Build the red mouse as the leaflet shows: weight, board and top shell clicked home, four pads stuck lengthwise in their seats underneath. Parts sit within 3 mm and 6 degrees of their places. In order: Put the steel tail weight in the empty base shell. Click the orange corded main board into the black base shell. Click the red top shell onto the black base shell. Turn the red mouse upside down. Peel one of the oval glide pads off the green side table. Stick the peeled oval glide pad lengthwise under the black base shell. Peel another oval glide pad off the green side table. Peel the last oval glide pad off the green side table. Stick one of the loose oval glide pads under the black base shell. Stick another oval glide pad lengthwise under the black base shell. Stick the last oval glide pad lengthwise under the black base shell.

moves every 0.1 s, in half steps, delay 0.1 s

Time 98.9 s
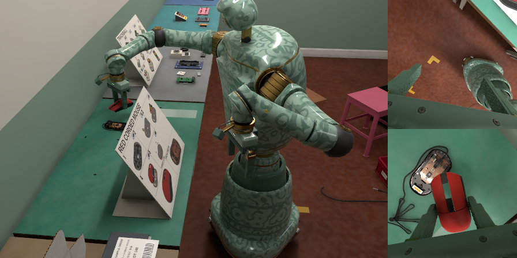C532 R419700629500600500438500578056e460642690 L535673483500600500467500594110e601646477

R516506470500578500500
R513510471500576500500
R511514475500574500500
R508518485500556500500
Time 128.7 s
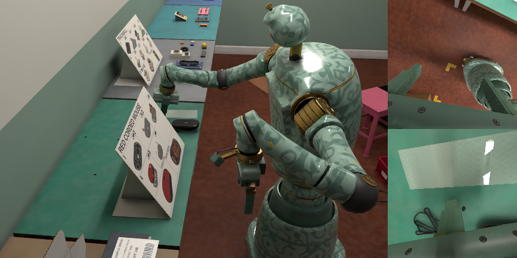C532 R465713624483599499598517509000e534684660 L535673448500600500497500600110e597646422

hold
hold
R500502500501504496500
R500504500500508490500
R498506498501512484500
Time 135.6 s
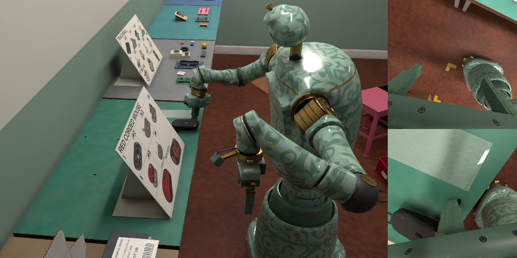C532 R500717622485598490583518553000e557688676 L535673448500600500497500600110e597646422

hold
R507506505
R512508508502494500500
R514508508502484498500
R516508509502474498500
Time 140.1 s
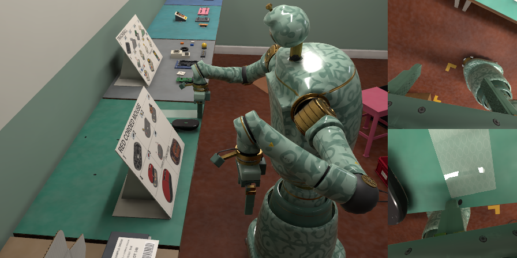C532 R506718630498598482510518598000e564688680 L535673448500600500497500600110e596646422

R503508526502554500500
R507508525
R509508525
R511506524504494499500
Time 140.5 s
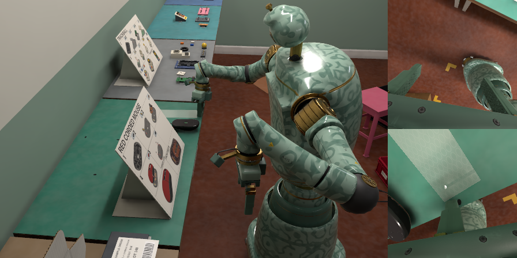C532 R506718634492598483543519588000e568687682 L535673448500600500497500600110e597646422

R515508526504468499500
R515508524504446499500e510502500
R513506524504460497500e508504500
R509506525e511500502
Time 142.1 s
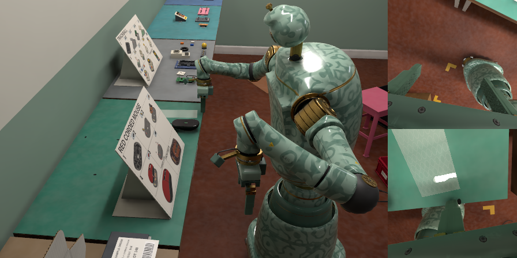C532 R510718644498598481510519598000e574685685 L535673448500600500497500600110e597646422

R503508528504502499500
R503508528
R503508526
R502506520
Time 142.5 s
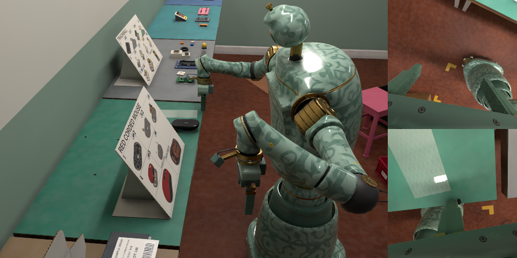C532 R511718648498598481511519598000e576684686 L535673448500600500497500600110e597646422

R503506514
hold
hold
hold
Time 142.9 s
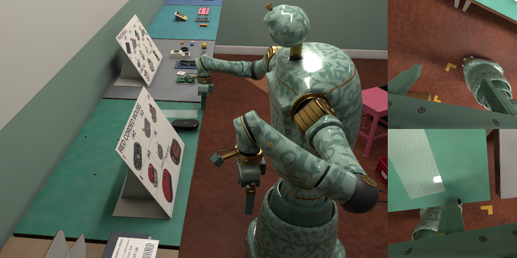C532 R511718650498598482511518598000e577684687 L535673448500600500497500600110e596646422

R498508511502530500500e507506497
R496508513502556500500e514504499
R499508515502542500500
R503508516502512500500
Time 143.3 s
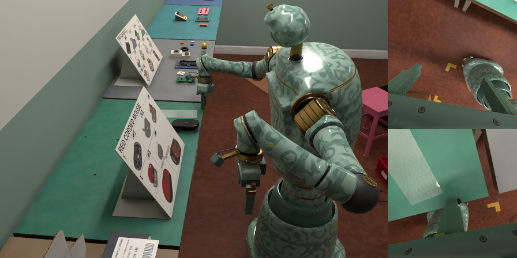C532 R510718650494598482530519593000e579684686 L536673448500600500497500600110e597646422

R507508517504480499500
R509508517504460497500
R508508519504470497500
R505508517502488500500
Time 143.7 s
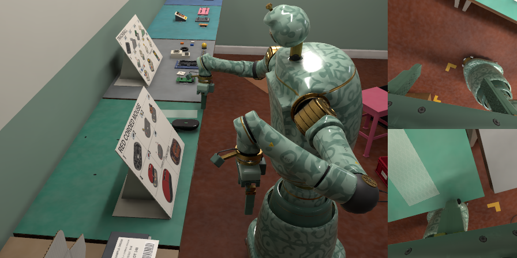C532 R511718652495598482526519595000e579684687 L535673448500600500497500600110e597646422

hold
hold
hold
hold
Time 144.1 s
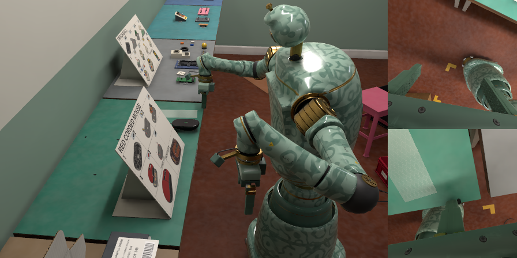C532 R511718653496598482517519597000e580684687 L535673448500600500497500600110e597646422

R502508512
R503508516504502497500
R503508518
R503508516502502500500
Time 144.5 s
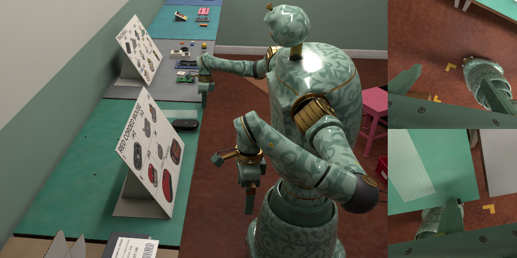C532 R512718654496598482518519597000e580683687 L535673448500600500497500600110e597646422

hold
hold
hold
hold
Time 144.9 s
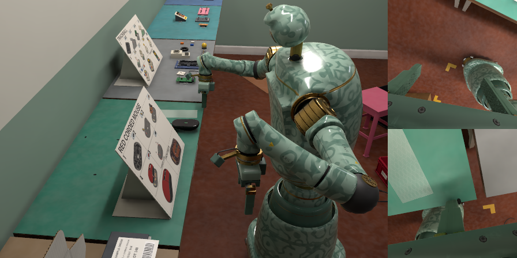C532 R512718655496598481518519596000e581683687 L535673448500600500497500600110e597646422

hold
R502508512504504499500e504506497
R503508516504508499500e506506497
R503508516504508497500e506504499
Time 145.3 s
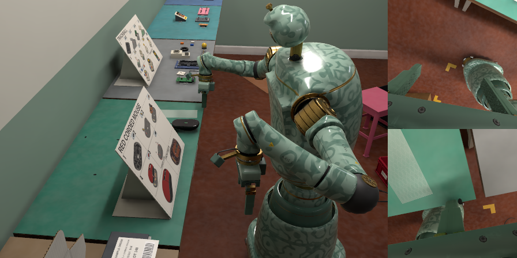C532 R512718655496598482520519596000e581684687 L535673448500600500497500600110e597646422

R503508516
R503508514
R502508512502500500500
hold
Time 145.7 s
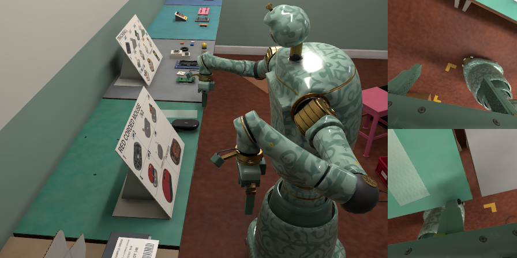C532 R512718657496598482523518596000e581684687 L535673448500600500497500600110e597646422

hold
hold
R504508509504490499500
R507508513504480499500
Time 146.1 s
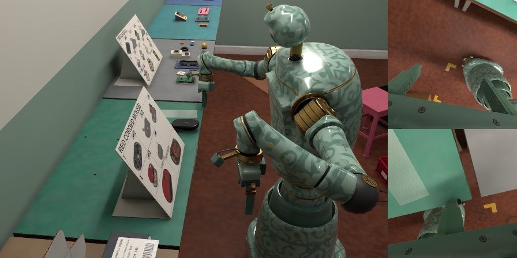C532 R512718657496598482522519596000e582684687 L535673448500600500497500600110e597646422

R505508513502486498500
R505508513
hold
hold
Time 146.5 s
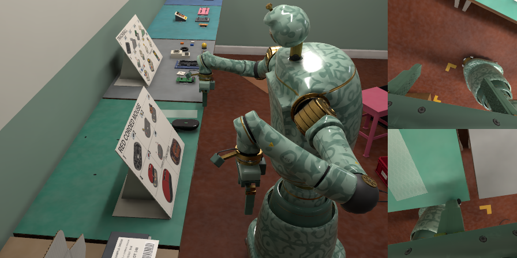C532 R513718658497598481514519597000e582684687 L535673448500600500497500600110e597646422

hold
R501508504
R500504500
R502500498
R502494498502498500500
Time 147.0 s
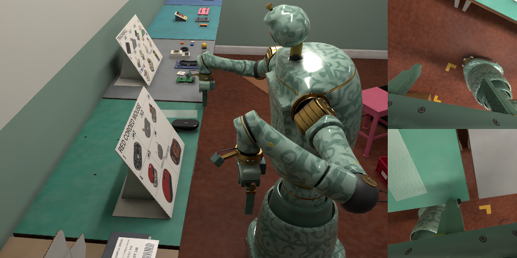C532 R513718658497598482514518597000e581683687 L535673448500600500497500600110e596646422

R502486500506498499500
R501482504514498499500
R501482516522498498500
R501480528528498497500
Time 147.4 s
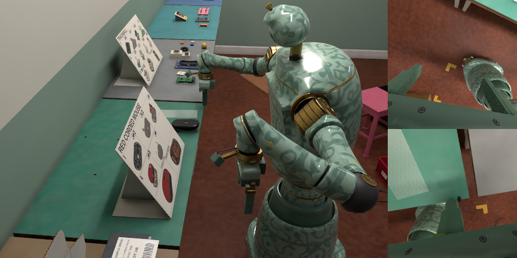C532 R513716658498599487513513598000e580680689 L535672448500600500497500600110e596646422

R505486536532498496500e483462516
R505496536532498496500e485476509
R503506526524498497500
R500510512516498499500
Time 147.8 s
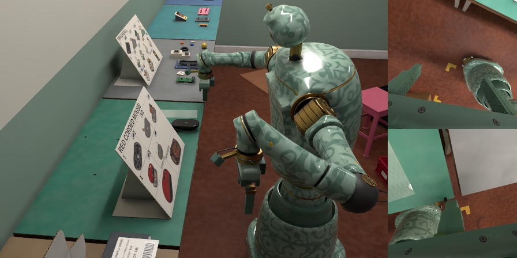C532 R513714665501599510511490599000e576672693 L535673448500600500497500600110e596646422

R501508504
hold
hold
hold
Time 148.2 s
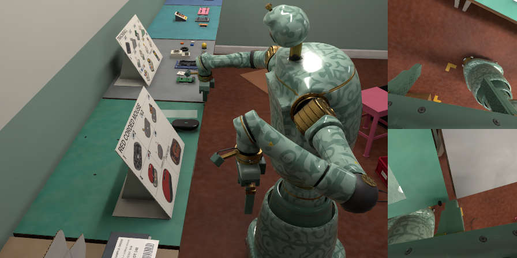C532 R513715667502598517510483598000e575672692 L535673448500600500497500600110e596646422

R502508500
R500516502
R500518502
R500516500
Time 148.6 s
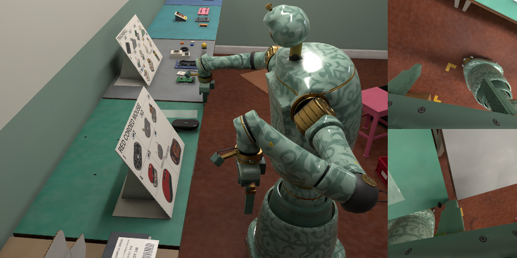C532 R513717667502598517510483598000e576673692 L535673448500600500497500600110e596646422

hold
hold
R502506500500500498500
hold
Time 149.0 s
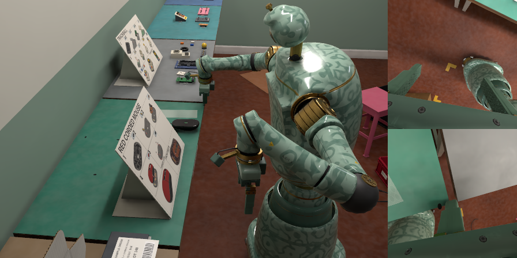C532 R513718667501598517510483598000e576675691 L535673448500600500497500600110e596646422

hold
R501508496
R501508494
R500508490
R500508488
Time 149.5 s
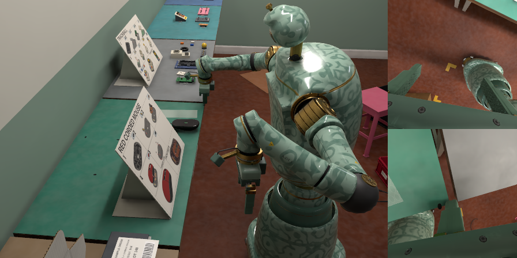C532 R513718667502598518510482598000e576675691 L536672448500600500497500600110e596646422

R499508486
R501508484
R501508484
R499510484
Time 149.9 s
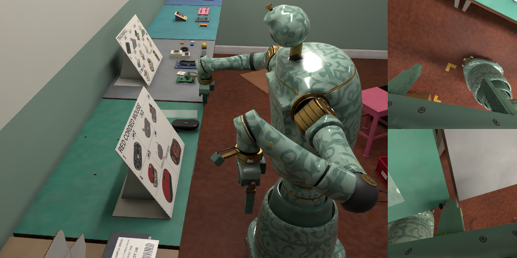C532 R513718666502598519511481598000e575674691 L536672449500600500497500600110e596646422

R499510484496490499500
R497510484496482499500
R497510484496486499500
R499510486
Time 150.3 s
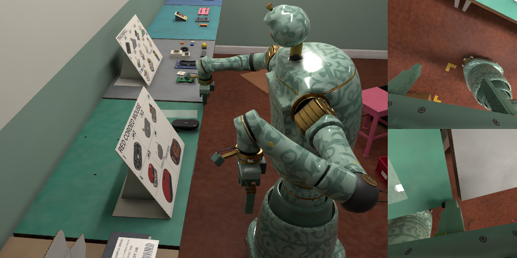C532 R513718665501598519504481598000e574675691 L536672449500600500497500600110e596646422

R499510486
hold
hold
hold
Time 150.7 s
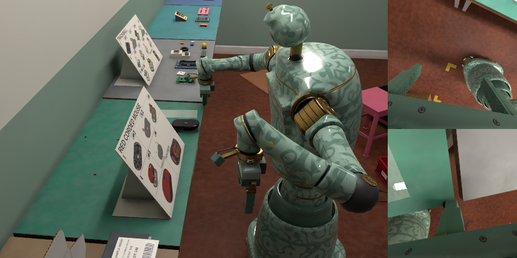C532 R513718664500598520502480598000e574675691 L536672449500600500497500600110e596646422

hold
hold
R500508488
R499508486494504501500
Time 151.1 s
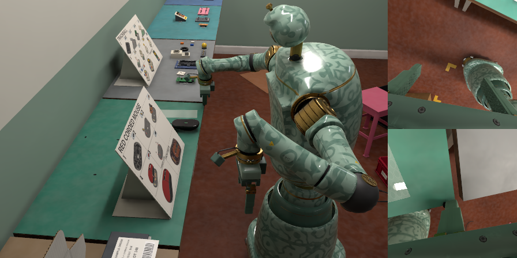C532 R513718664500598520502480598000e574675691 L536672449500600500497500600110e596646422

R499508486
R499508486
hold
hold
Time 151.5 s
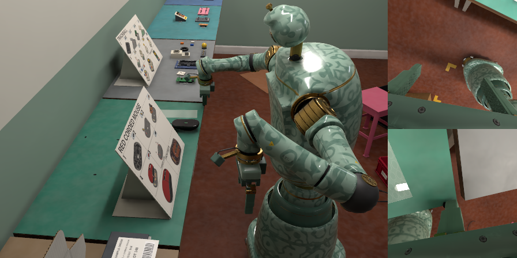C532 R513718663500598519504481598000e574675691 L536672449500600500497500600110e596646422

hold
R500508490498496498500
R500508488498492498500e500518492
R500508488496494499500
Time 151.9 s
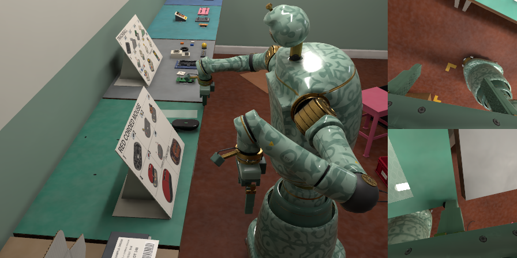C532 R513718663500598519503481598000e574675691 L536672449500600500497500600110e596646422

R500508488
hold
hold
hold
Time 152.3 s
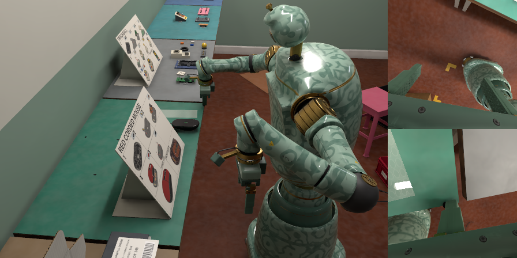C532 R513718663500598519500481598000e574676690 L536672449500600500497500600110e596646422

R502508487496502499500
hold
R501508485496502499500
hold
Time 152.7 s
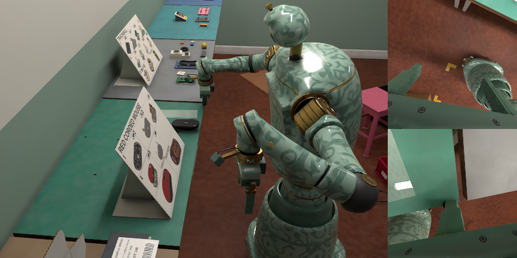C532 R513718662500598519501481598000e573676690 L536672449500600500497500600110e596646422

hold
hold
hold
R501508494
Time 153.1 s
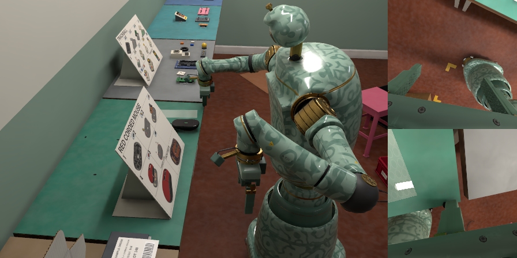C532 R513718662500598519502481598000e573676690 L536672449500600500497500600110e596646422

R502504498
R500500500
R502494498494502501500
R511494486480510502500
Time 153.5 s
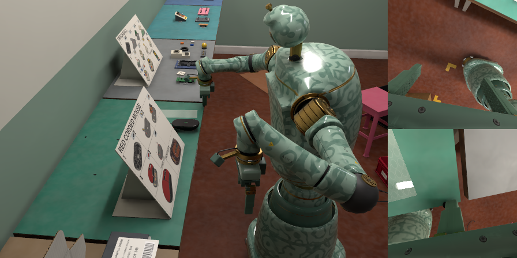C532 R513718662501598518502482598000e573676690 L535673448500600500497500600110e597646422

R517498474466516503516
R513502481474512501500
hold
hold
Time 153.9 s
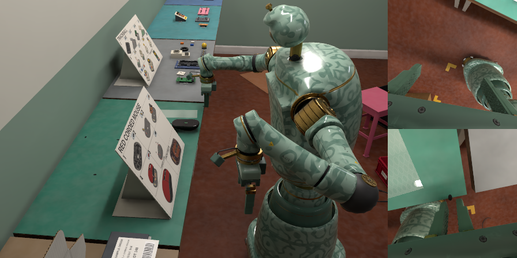C532 R515718658500600500510500599016e579676691 L536672448500600500497500600110e596646422

hold
hold
R500504500
R500508500
R500508500
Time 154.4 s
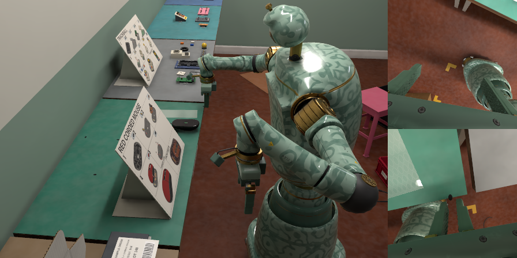C532 R515718658500600500511500599016e579677691 L535672448500600500497500600110e596646422

R498502500
R496500501
R494500501
R496500501
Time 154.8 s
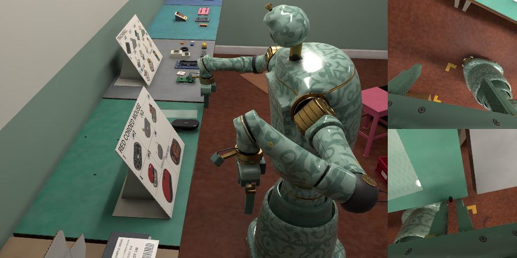C532 R514719658500600500511500599016e578678690 L535673448500600500497500600110e596646422

Re499508494
hold
R496500501500500502497
R496500501500500502496
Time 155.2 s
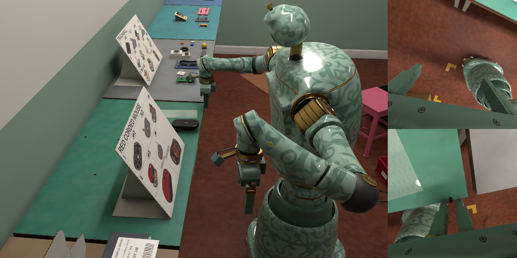C532 R514719658501600500511500599016e578678690 L535672448500600500497500600110e597646422

hold
R496500499500500502497
hold
R495500497500498502497
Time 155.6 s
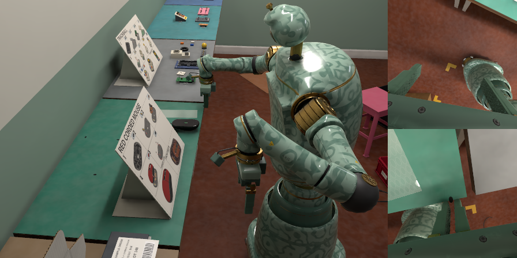C532 R514719659501600500511500599009e578678690 L536672449500600500497500600110e596646422

hold
hold
hold
R500498498498500502500
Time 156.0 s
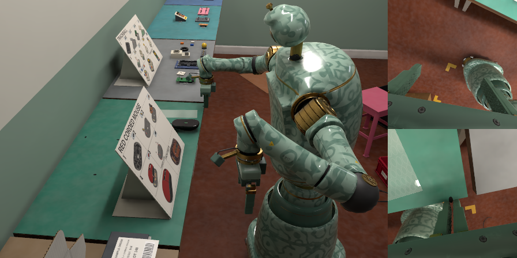C532 R514719658501600501510499599006e578678690 L536672448500600500497500600110e597646422

R502498498
R502496500
R502494500
R502490500
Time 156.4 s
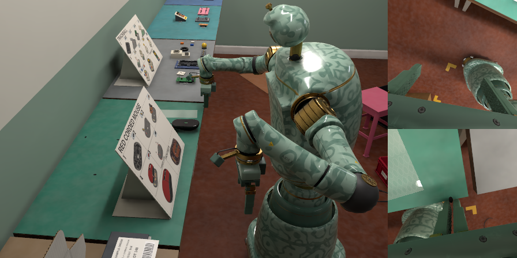C532 R514718658500600500510500599006e579678690 L535673448500600500497500600110e597646422

R500488500
R500492500
hold
hold
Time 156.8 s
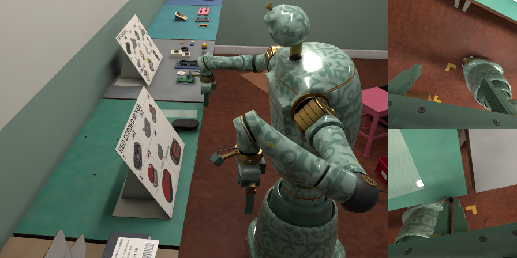C532 R515717658500600500510500599006e578676691 L535673448500600500497500600110e597646422

hold
R500478500
R499454496
R495440476502498498500
R492440451501496496500e444458505
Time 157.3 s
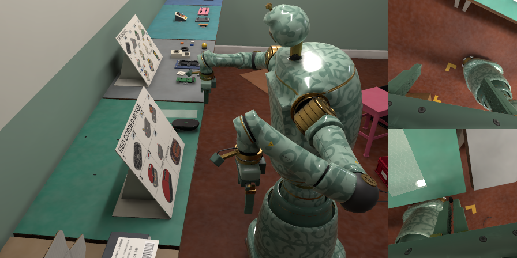C532 R514712658500600500511500599006e577672693 L535673448500600500497500600110e597646422

R485460425e428492485
R481486402499498496500
R479498394499496496500
R477498390500496498500e403502452
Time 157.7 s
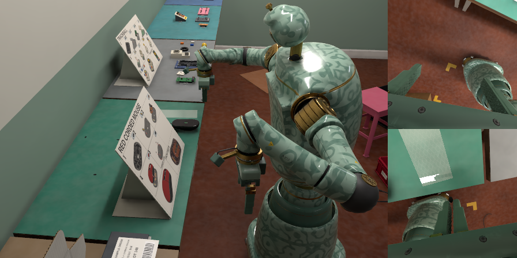C532 R512703643503600502508498600006e562668690 L535673448500600500497500600110e596646422

R479498390500496498500e404490447
R479498390500496498500e407486439
R477498392499496496500e413492431
R478500396
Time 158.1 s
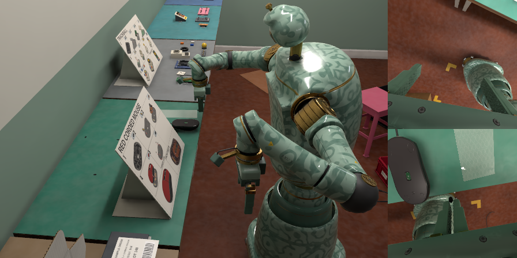C532 R508703622505600504504496600006e541667678 L535673448500600500497500600110e596646422

R484506420498498498500
R492512449498498500500
R497510474498498500500
hold
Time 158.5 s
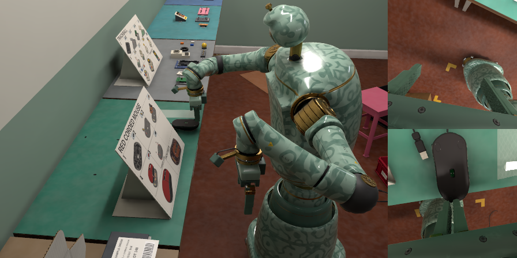C532 R504704602507600505502495600006e528667665 L535673448500600500497500600110e596646422

hold
hold
R502508502500504502500
R502516502499508504500
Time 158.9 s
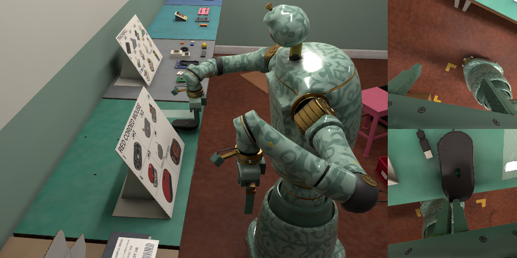C532 R504705601507600505502495600006e528668664 L535673448500600500497500600110e597646422

R502518502
R502514502
hold
hold
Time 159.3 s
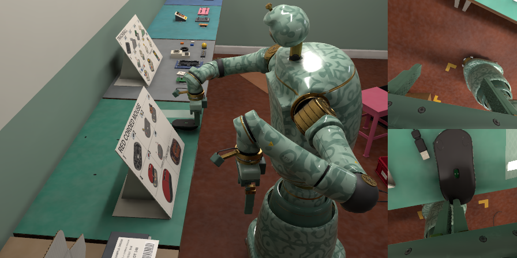C532 R504708601505600504505496600006e530671665 L535673448500600500497500600110e597646422

hold
hold
R500498500
hold
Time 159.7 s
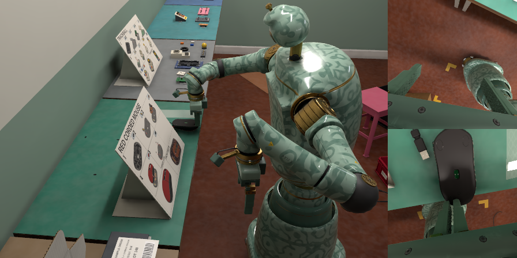C532 R504708601505600504505496600006e530671665 L535673448500600500497500600110e597646422

R500498500500500500510
hold
hold
hold
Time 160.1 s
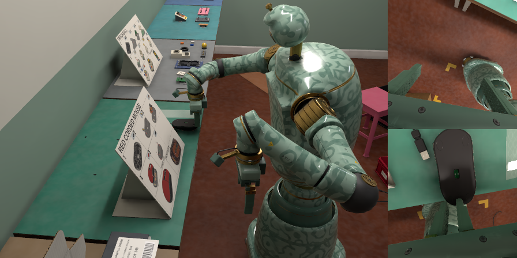C532 R504708601505600504505496600016e530671665 L535673448500600500497500600110e597646422

R502498500
R502486500
R500476500
R500482500
hold
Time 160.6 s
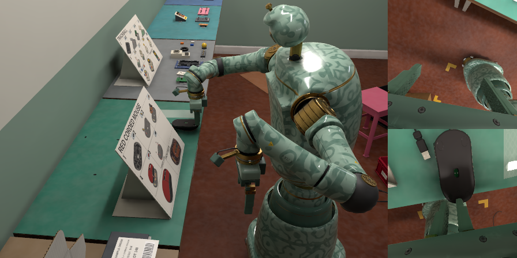C532 R504706601505600504505496600016e529669665 L535673448500600500497500600110e597646422

hold
R498498502500486498524
R494498503500470498540
R491500506498452498533e502504500
